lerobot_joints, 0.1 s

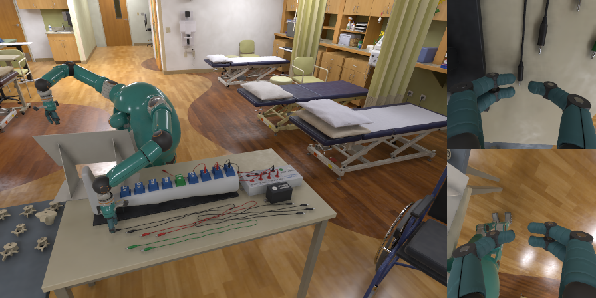R joints 115 98 -98 120 -71 83 -48, 370 -342 259, -1 2 -100, 0 -100 -2, 19, tips 0 -18 130, 12 17 131, -12 18 130. L joints 71 72 -78 74 -87 68 78, 508 441 30, 0 1 -100, 49 87 1, 18, tips 0 18 129, 12 -17 131, -12 -17 131. Torso joints 474. Base. Camera 865 1336 912, -69 -54 -49, -63 78 2
{"right_j1.pos": 114.7, "right_j2.pos": 97.8, "right_j3.pos": -97.6, "right_j4.pos": 120.1, "right_j5.pos": -71.2, "right_j6.pos": 82.9, "right_j7.pos": -48.0, "right_grip.pos": 15, "right_thumb_x.pos": 0.0, "right_thumb_y.pos": -18.2, "right_thumb_z.pos": 129.7, "right_index_x.pos": 11.5, "right_index_y.pos": 17.1, "right_index_z.pos": 130.8, "right_middle_x.pos": -11.5, "right_middle_y.pos": 17.7, "right_middle_z.pos": 130.4, "left_j1.pos": 70.5, "left_j2.pos": 71.8, "left_j3.pos": -77.7, "left_j4.pos": 74.2, "left_j5.pos": -86.8, "left_j6.pos": 68.0, "left_j7.pos": 77.8, "left_grip.pos": 14, "left_thumb_x.pos": 0.0, "left_thumb_y.pos": 18.4, "left_thumb_z.pos": 129.3, "left_index_x.pos": 11.5, "left_index_y.pos": -16.9, "left_index_z.pos": 130.6, "left_middle_x.pos": -11.5, "left_middle_y.pos": -16.9, "left_middle_z.pos": 130.6, "t1.pos": 473.9, "forward.pos": 0.0, "left.pos": 0.0, "turn_left.pos": 0.0}

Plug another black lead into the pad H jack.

{"right_j1.pos": 114.7, "right_j2.pos": 97.8, "right_j3.pos": -97.6, "right_j4.pos": 120.0, "right_j5.pos": -71.1, "right_j6.pos": 82.9, "right_j7.pos": -48.0, "right_grip.pos": 15, "right_thumb_x.pos": 0.0, "right_thumb_y.pos": -19.0, "right_thumb_z.pos": 129.7, "right_index_x.pos": 11.5, "right_index_y.pos": 16.8, "right_index_z.pos": 130.8, "right_middle_x.pos": -11.5, "right_middle_y.pos": 17.6, "right_middle_z.pos": 130.5, "left_j1.pos": 68.1, "left_j2.pos": 72.1, "left_j3.pos": -78.0, "left_j4.pos": 75.2, "left_j5.pos": -87.4, "left_j6.pos": 65.4, "left_j7.pos": 77.2, "left_grip.pos": 15, "left_thumb_x.pos": 0.0, "left_thumb_y.pos": 18.2, "left_thumb_z.pos": 129.3, "left_index_x.pos": 11.5, "left_index_y.pos": -16.6, "left_index_z.pos": 130.6, "left_middle_x.pos": -11.5, "left_middle_y.pos": -16.6, "left_middle_z.pos": 130.6, "t1.pos": 473.8, "forward.pos": -0.1, "left.pos": 0.1, "turn_left.pos": 0.0}
